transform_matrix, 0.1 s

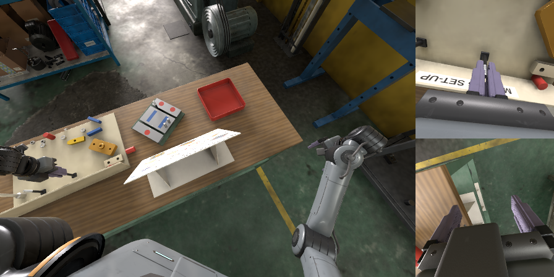R 542 -360 126, 0 0 -100, -74 -67 0, 94. L 83 638 103, 0 0 -100, 75 -66 0, 8. Base. Camera 212 21 777, 34 13 -93, 37 -93 0
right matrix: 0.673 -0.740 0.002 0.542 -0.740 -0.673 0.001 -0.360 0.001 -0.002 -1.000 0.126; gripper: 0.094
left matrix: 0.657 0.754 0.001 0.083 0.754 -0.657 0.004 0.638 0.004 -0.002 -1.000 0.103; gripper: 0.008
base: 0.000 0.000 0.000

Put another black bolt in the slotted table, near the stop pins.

left matrix: 0.617 0.787 0.001 0.126 0.787 -0.617 0.004 0.607 0.004 -0.002 -1.000 0.109; gripper: 0.000
